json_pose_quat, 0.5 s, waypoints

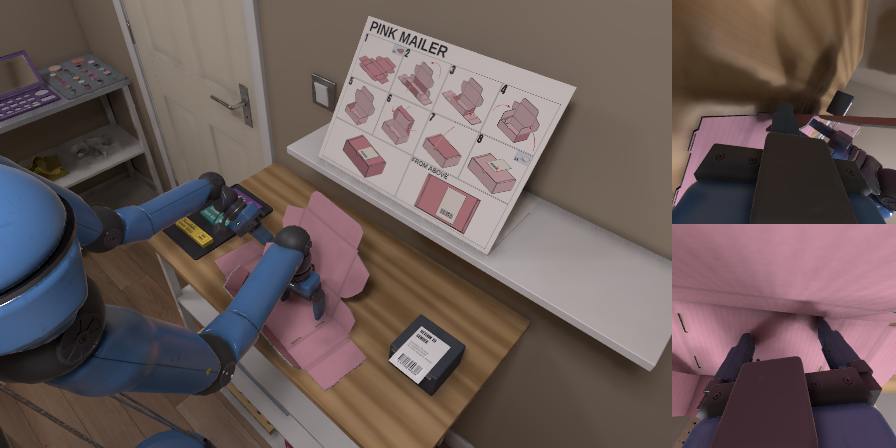R 526 -46 865, 4 0 -100, 19 -98 1, 92. L 596 142 883, 23 -73 -64, 19 -61 77, 0. Base. Camera 86 -591 1808, 52 50 -70, 69 -72 0
{"right": {"position": [0.526, -0.046, 0.865], "rotation": [0.001, 0.995, 0.094, 0.021], "gripper": 0.092}, "left": {"position": [0.596, 0.142, 0.883], "rotation": [0.420, 0.895, 0.137, 0.066], "gripper": 0.000}, "base": [0.000, 0.000, 0.000]}

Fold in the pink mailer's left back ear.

{"right": {"position": [0.524, -0.047, 0.848], "rotation": [0.019, 0.995, 0.092, 0.025], "gripper": 0.094}, "left": {"position": [0.554, 0.106, 0.899], "rotation": [0.423, 0.902, 0.082, 0.037]}, "base": [0.000, 0.000, -0.001]}
